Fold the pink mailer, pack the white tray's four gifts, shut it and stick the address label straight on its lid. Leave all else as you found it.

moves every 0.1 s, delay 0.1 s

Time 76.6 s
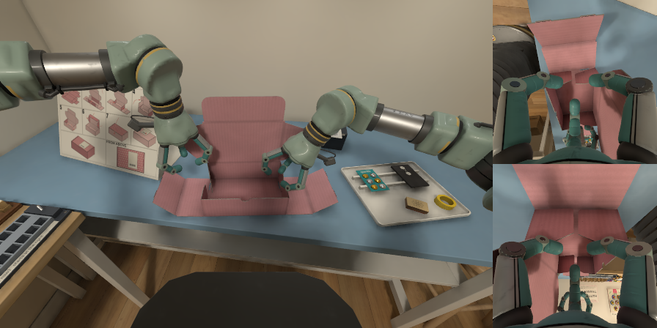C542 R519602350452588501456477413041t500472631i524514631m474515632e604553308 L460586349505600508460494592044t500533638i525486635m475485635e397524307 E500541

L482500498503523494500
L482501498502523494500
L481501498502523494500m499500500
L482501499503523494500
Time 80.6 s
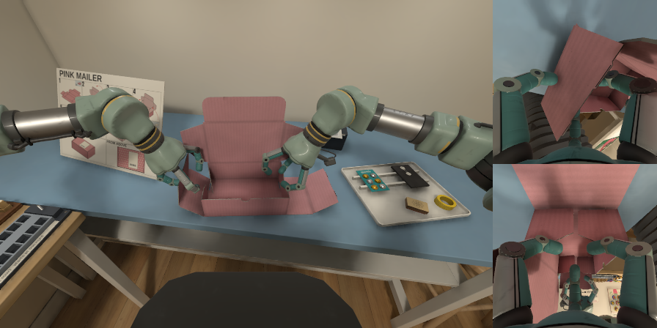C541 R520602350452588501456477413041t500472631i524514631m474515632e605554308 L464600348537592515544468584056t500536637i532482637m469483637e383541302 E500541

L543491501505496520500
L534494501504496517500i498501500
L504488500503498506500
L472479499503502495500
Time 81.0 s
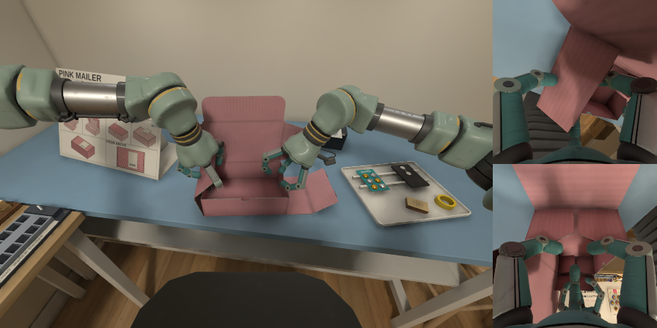C542 R519601350452588501456477413041t500472631i524514631m474515632e604553308 L477596348516596523547473584056t500536637i531482636m469483637e402528312 E500541

L445472499503504486500
L436473499504506482500i500501500
L439479500506508483500i501500500
L448486501508512486500
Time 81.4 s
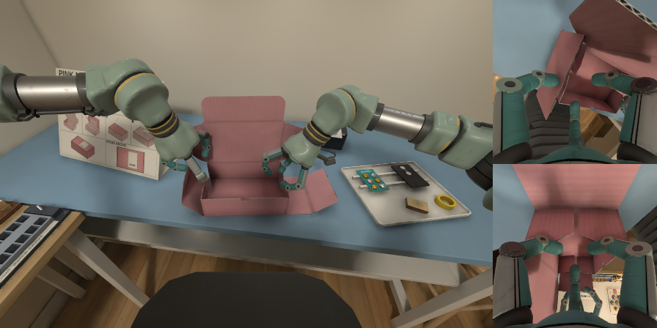C542 R519601350452588501456477413041t500472631i524514631m474515632e604553308 L465588348525593525547465581054t500536637i530483637m469483637e387530302 E500541

L461493501510516491500
L472499500512518496500
L481503500513519499500
L486505500513519500500
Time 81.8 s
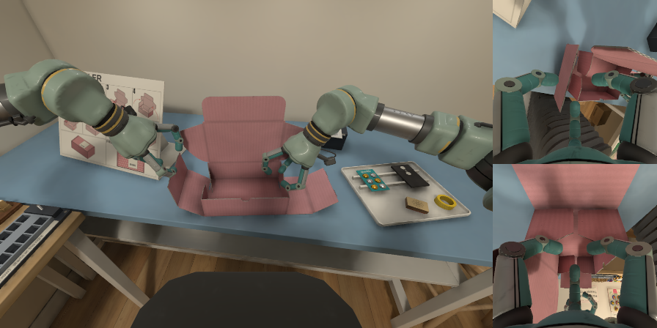C541 R520601350452588501456477413041t500472631i524514631m474515632e605553308 L450585349542586529554451569055t500536637i531482637m469483637e371538288 E500541

L489505500513520500500
L490506500513520501500
L490506500513520501500
L490506500513520502500
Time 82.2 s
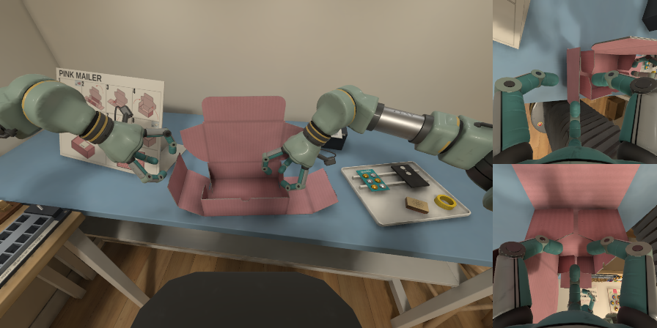C541 R520601350452588501456477413041t500472631i524514631m474515632e604553308 L446587349549581531567442546055t500536637i531482637m469483637e366543282 E500541

L491506500513520501500e493509490
L491507500513520501500e494508491
L491508500513519501500
L491509500513519501500
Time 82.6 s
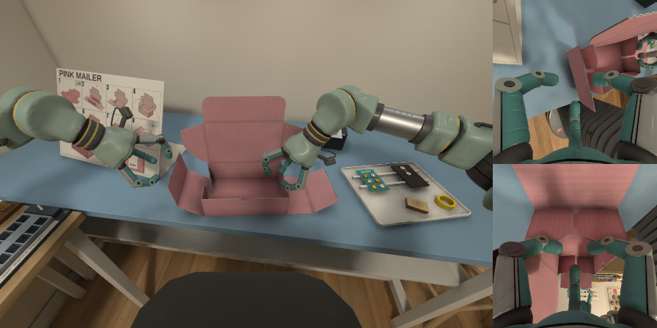C541 R520602350452588501456477413041t500472631i524514631m474515632e604553308 L443589350555577531575438520055t500536637i531482637m469483637e363546279 E500541

L491510500513519501500
L492513500513520500500
L496524500511518497500
L499533500509515495500
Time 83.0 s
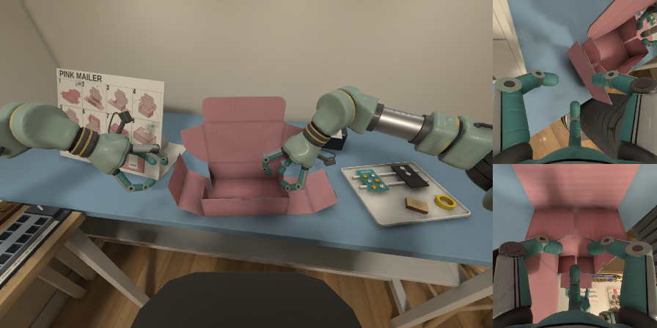C541 R520602350452588501456477413041t500472631i524514631m474515632e604554308 L440593350561573529578437494055t500536637i531482637m469483637e362550276 E500541

L502529500506510495500
hold
L501504499
hold
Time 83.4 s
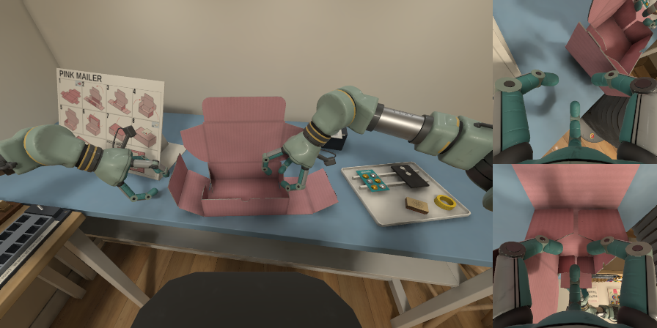C541 R520602350452588501456477413041t500472631i524514631m474515632e605554308 L440602350569567526572435478055t500536637i531482637m469483637e361556275 E500541

hold
hold
R500506498 L516501499
R500507498 L532503499500500499500
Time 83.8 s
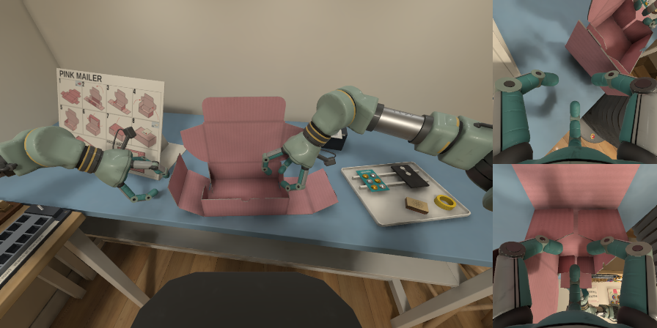C541 R520602350452588501456477413041t500472631i524514631m474515632e604554308 L440602350569567526572434478055t500536637i531482637m469483637e361556275 E500541

R500509498 L545504499
R500510498 L548502499e515497528
R500510498 L548499500
L548496501
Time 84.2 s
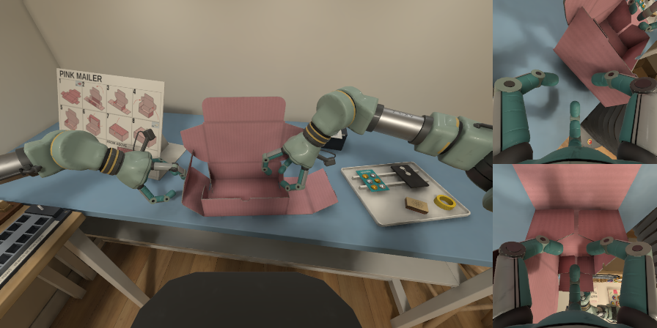C541 R520602351452588502456478413040t500473630i523514631m474515632e605554308 L453604350570567526571434478055t500536637i531482637m469483637e365557281 E500541

L546493501500499504500t500499500
L542492501500497509500
L532492500500495515500
L521495500501493519500
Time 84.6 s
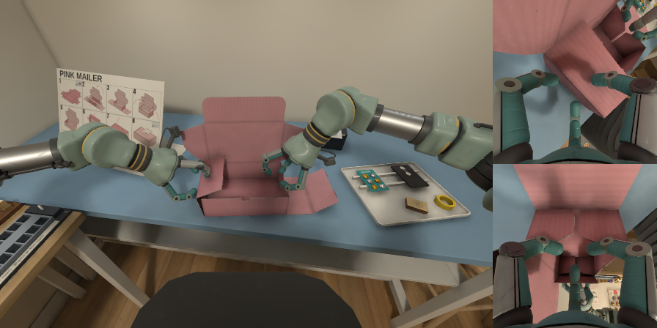C541 R520602351452588502456478413040t500473630i523514631m474515632e605554308 L468602350566570527575438479054t500535636i531482637m469483637e372553292 E500541

L511498500502491522500
L506500501502491523500t500501500
L504500503502490523500
L503501504502490523500e540466525
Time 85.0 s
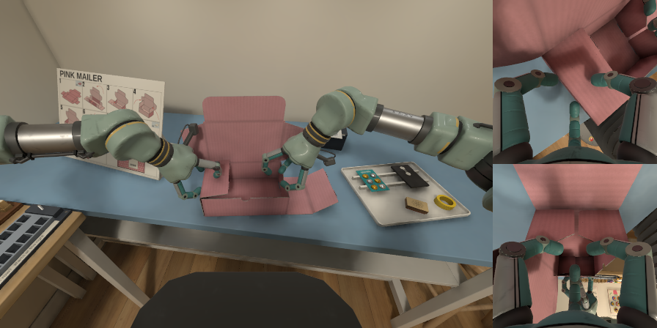C541 R520602351452588502456478413040t500473630i523514631m474515632e605554308 L471602350544583534590458485055t500535636i531482637m469482637e381542301 E500541

L503502505503490523500m500501499e543465524
L502504505504490523500t500500501e548469524
L501508508507490521500
L500512510511491519500
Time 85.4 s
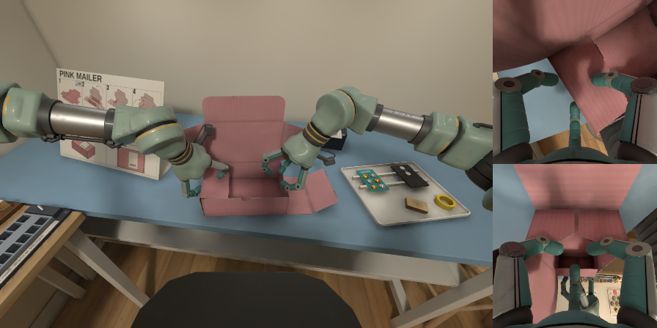C541 R519602351452588502456478413040t500473630i523514631m474515632e604554308 L471603352517590541598483495055t500535637i531482637m469482636e395531308 E500541

L499516514516493514500
L499518514518495510500
L499514511514497505500m500500501
L499507505508499502500
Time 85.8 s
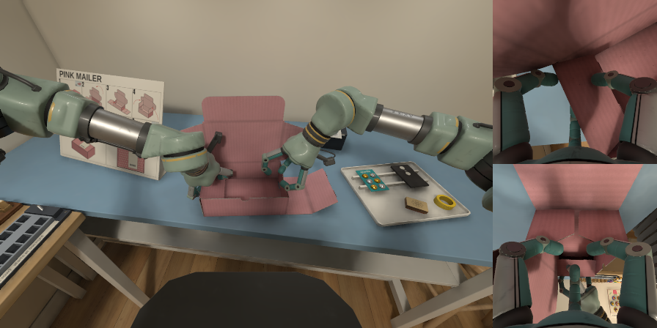C541 R519602351452588502456478413040t500473630i523514631m474515632e604554308 L470608357500583556600499502055t500536637i531482637m469483636e407528314 E500541

L500501502
L500500500
Lt500499499
hold
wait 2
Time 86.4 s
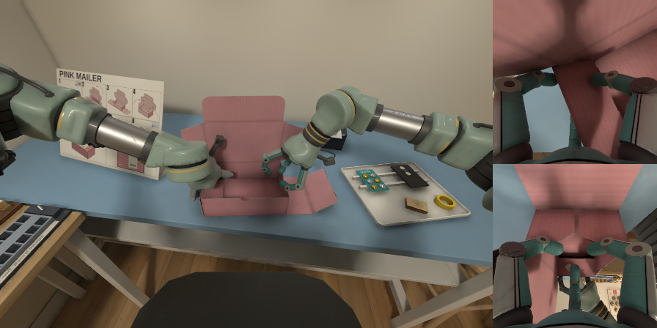C541 R519602351452588502456478413040t500473630i523515631m474515632e604554308 L470609358499580560600500502055t500536637i531482637m469483637e409529316 E500541

L499500500
hold
hold
L499501501501500500500i493504496m507504496
L498503503502500500500i490506496m510506495
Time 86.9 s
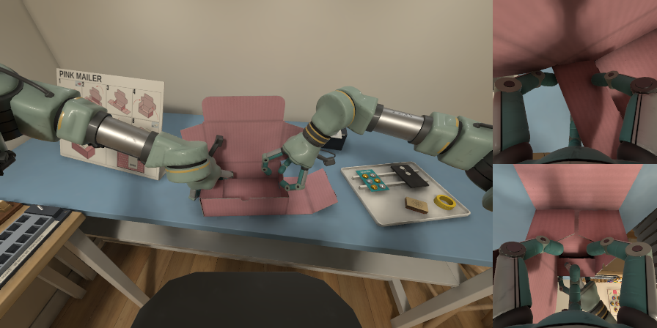C541 R519602351452588502456478413040t500473630i523515631m474515632e604554308 L470609358499580560600500502055t500536637i530482636m469483637e409529316 E500541

L498505505503500500500i491506497m509505496
L497505506503500500500t500496499i500500499m500500499
L498505506503500500500t500495499i501499500m499499501
L498504506503500500500t500494498i498501498m502501498
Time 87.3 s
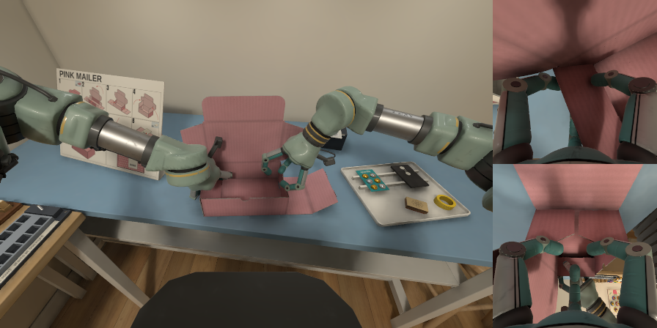C541 R519602351452588502456478413040t500473630i523515631m474515632e604554308 L470611360499578562600500502042t500534636i523487633m477487633e409531316 E500541

L498505506503500501500t500493495
L497505506503500501500i497502498
L497505506503500500500t500494497i496503499m504502499
L497504506503500500500t500495499i496502499m504502499
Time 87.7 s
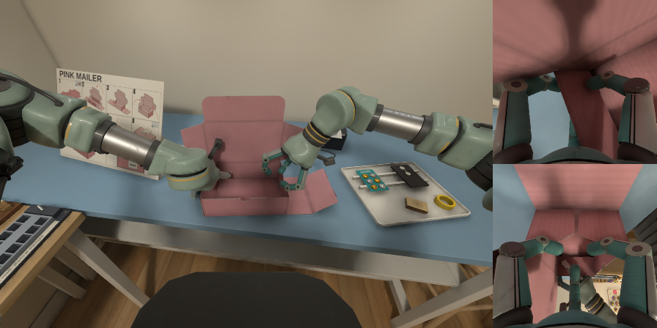C541 R519602351452588502456478413040t500473630i523515631m474515632e604554308 L469612362499576565600500502034t500528632i520488631m479488631e409533317 E500541

Lt500495499i496502499m504502499
Lt500494499i496502499m504502499
Lt500494498i496503498m505503498
Lt500493498i496503498m505503498
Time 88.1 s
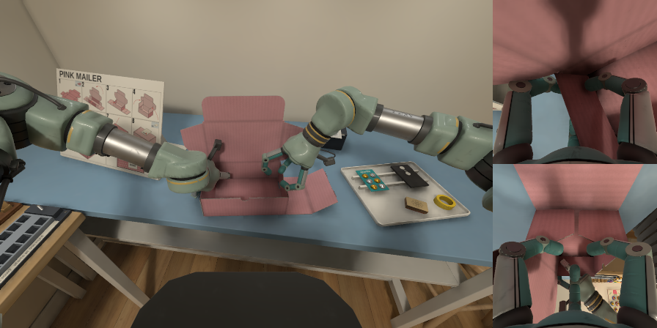C541 R519602351452588502456478413040t500473630i523515631m474515632e604554308 L469613363499574567600500502024t500524631i515491630m484491630e409534317 E500541

Lt500492498i495503498m505503498
Lt500492497i495503498m505503498
Lt500491497i495504498m505504498
L498500502t500490496i495505498m506505498
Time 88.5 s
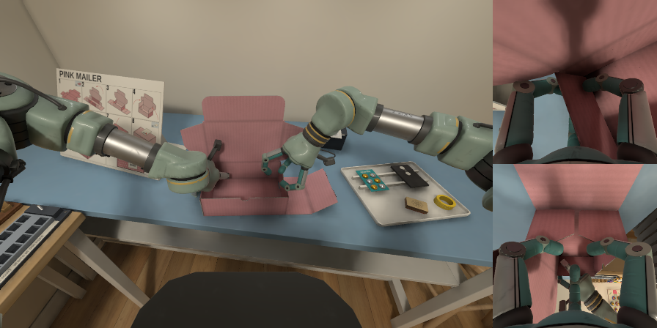C541 R519602351452588502456478413040t500473630i523515631m474515632e604554308 L469614363499575567600500502016t500521632i511492628m488492629e409534317 E500541

L498501503t500490495i494505497m506505497
L499502504t500490495i494506497m506506497
L499502503t500490495i494505497m505506497
L500502502t500490495i495505497m505505497
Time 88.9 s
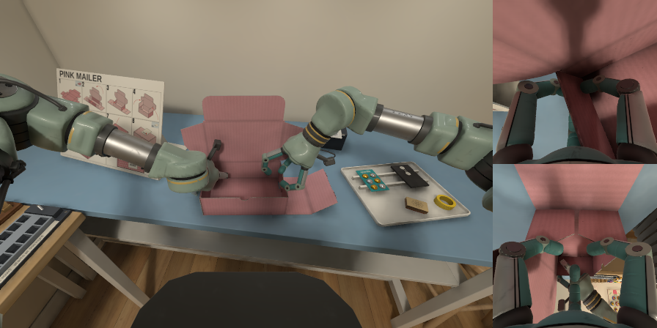C541 R519602351452588502456478413040t500473630i523515631m474515632e604554308 L468614364499574567600500502008t500517631i508494628m492494628e409535317 E500541

Lt500490495i493505496m507505496
L500502501
L500502501t500491495
Li493506496m507506496
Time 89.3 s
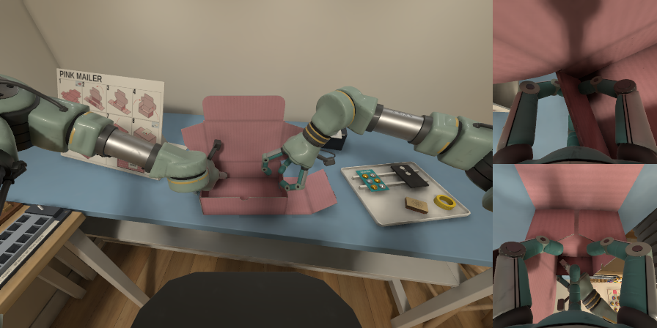C541 R519602351452588502456478413040t500473630i523515631m474515632e604554308 L468614364499574567600500502004t500514631i506495628m494494629e409535317 E500541

hold
Lm507506495
Lt500492495
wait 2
L501504501t500493496i494505496m506505496
L501505501t500494497i496504497m504504497
L501507501t500495498i497503499m503503498
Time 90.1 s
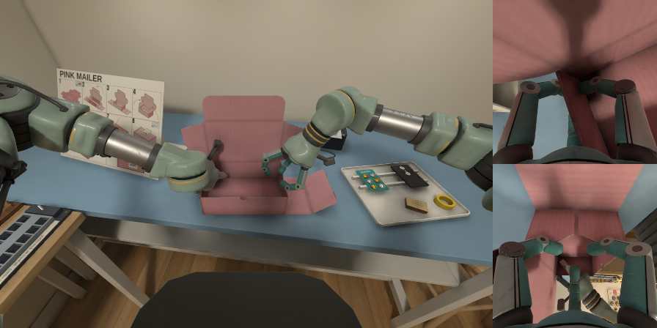C541 R519602351452588502456478413040t500473630i523515631m474515632e604554309 L468614365498574567600500502004t500513631i506495629m494495629e409535318 E500541

L500508500t500496498i498503499m502503498
L500509500500500500500t500497499m501503499
L500509500i499503499
L500509500i499503500m500503500
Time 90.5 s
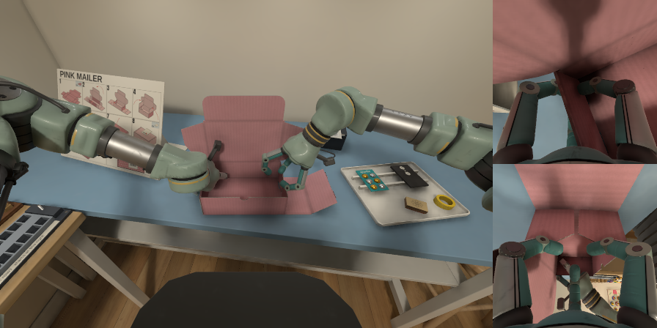C541 R519602351452588502456478413040t500473630i523514631m474515632e604554309 L468615365499574567600500502004t500513630i506494629m494494630e409536318 E500541

Lt500498500
Li499503500
hold
Lm500503499
hold
